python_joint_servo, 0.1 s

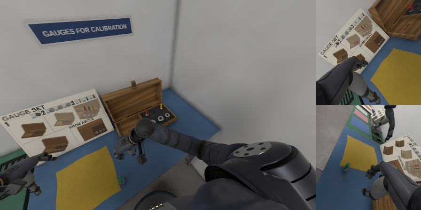R joints 23 20 -45 125 42 -87 -8, 363 10 107, 0 0 -100, 32 95 0, 32, tips 15 23 124, 23 70 125, 7 70 125, -10 40 66, -22 39 59. L joints 42 89 -60 133 52 -47 44, 419 316 153, 0 0 -100, -97 23 0, 96, tips 15 12 123, 21 -105 125, 4 -107 126, -13 -107 122, -28 -105 102. Torso joints 790. Base. Camera 123 -37 644, 64 -32 -70, -45 -89 0
right.servo_j([0.396, 0.341, -0.778, 2.190, 0.730, -1.520, -0.147])
right.gripper.move(0.032)
right.move_thumb(0.015, 0.023, 0.124)
right.move_index(0.023, 0.070, 0.125)
right.move_middle(0.007, 0.070, 0.125)
right.move_ring(-0.010, 0.040, 0.066)
right.move_little(-0.022, 0.039, 0.059)
left.servo_j([0.734, 1.552, -1.047, 2.315, 0.907, -0.829, 0.760])
left.gripper.move(0.096)
left.move_thumb(0.015, 0.012, 0.123)
left.move_index(0.021, -0.105, 0.125)
left.move_middle(0.004, -0.107, 0.126)
left.move_ring(-0.013, -0.107, 0.122)
left.move_little(-0.028, -0.105, 0.102)
torso.move(0.790)
base.move(0.000, 0.000, 0.000)

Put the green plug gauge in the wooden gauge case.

right.servo_j([0.384, 0.275, -0.887, 2.228, 0.671, -1.549, -0.120])
right.move_thumb(0.015, 0.024, 0.124)
right.move_little(-0.021, 0.039, 0.059)
left.move_index(0.021, -0.105, 0.124)
left.move_middle(0.004, -0.106, 0.125)
left.move_little(-0.028, -0.104, 0.102)
